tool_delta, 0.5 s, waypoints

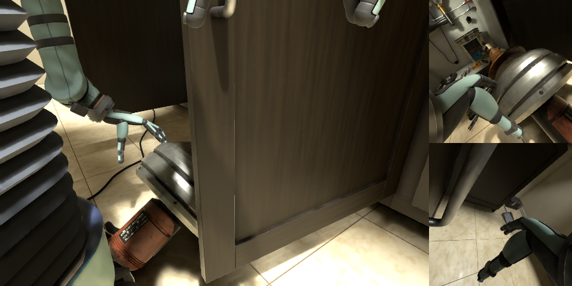R 36 -5 182, 0 100 0, 98 0 -20, 81, tips 13 -10 103, 18 89 104, 3 90 105. L -178 275 553, 22 95 -22, -86 9 -50, 81, tips 13 11 103, 15 -97 100, 1 -99 103. Camera 494, -1 42 91, 100 3 0

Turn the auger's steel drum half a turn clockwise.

R500500500500500500500 L531512495498490495496t500500500i504533509m504533503
